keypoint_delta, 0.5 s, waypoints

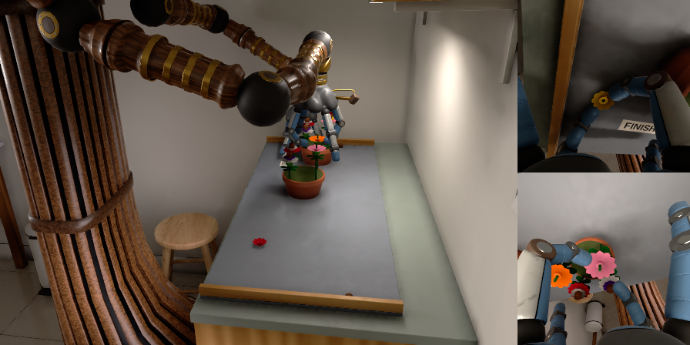R 153 475 1261, 0 100 0, -94 0 -34, 53, tips 0 -38 168, 124 0 173, 0 35 165, -125 0 173. L 154 655 1703, 2 99 -12, 80 -9 -60, 29, tips 0 24 164, 146 0 157, 0 -25 164, -142 0 161. Base. Camera 1511, -1 41 91, 100 3 0

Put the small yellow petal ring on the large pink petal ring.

R447507424505500502496500500t500500499i520500485m500503504r479500485 L500490500487501509513498490t500497497i486500510m501506496r507500507 B500500500
